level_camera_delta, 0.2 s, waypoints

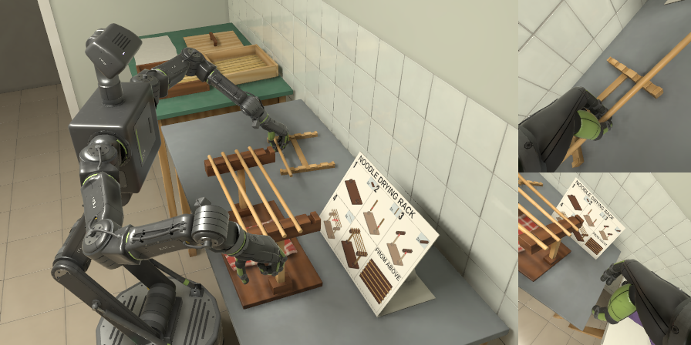R -28 834 773, -1 100 -1, 90 1 44, 50, tips 15 14 124, 23 79 125, 6 79 125, -10 40 66, -21 39 59. L 41 1124 1717, 1 100 -1, -100 1 -2, 0, tips 16 -39 124, 21 -52 125, 4 -53 125, -12 -48 121, -27 -50 109. Base. Camera 1166, -2 59 81, 100 3 0

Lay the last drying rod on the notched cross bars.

R500500500500500500501t500500500i500500500m500500500r500500499l500500500 L501491500500500500501t500494498i500505498m500500500r500501500l500499501 B500500500
